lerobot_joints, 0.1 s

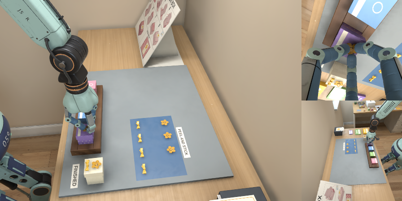R joints 16 17 125 4 31 -14, 364 -104 90, 1 0 -100, 100 -9 1, 11, tips 0 -12 145, 13 7 146, -12 7 146. Torso joints 291. Base. Camera 443 -677 673, 15 74 -66, 98 -20 1
{"j1.pos": 15.6, "j2.pos": 16.8, "j3.pos": 125.4, "j4.pos": 4.0, "j5.pos": 30.6, "j6.pos": -14.0, "grip.pos": 8, "thumb_x.pos": 0.0, "thumb_y.pos": -12.4, "thumb_z.pos": 145.0, "index_x.pos": 12.6, "index_y.pos": 6.9, "index_z.pos": 145.5, "middle_x.pos": -12.1, "middle_y.pos": 6.9, "middle_z.pos": 145.7, "t1.pos": 291.3, "forward.pos": 0.0, "left.pos": 0.0, "turn_left.pos": 0.0}

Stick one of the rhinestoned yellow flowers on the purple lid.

{"j1.pos": 15.6, "j2.pos": 16.8, "j3.pos": 125.4, "j4.pos": 4.1, "j5.pos": 30.6, "j6.pos": -14.1, "grip.pos": 0, "thumb_x.pos": 0.0, "thumb_y.pos": -10.3, "thumb_z.pos": 144.3, "index_x.pos": 7.9, "index_y.pos": 4.4, "index_z.pos": 143.3, "middle_x.pos": -6.7, "middle_y.pos": 3.8, "middle_z.pos": 143.0, "t1.pos": 291.2, "forward.pos": 0.1, "left.pos": 0.0, "turn_left.pos": 0.0}
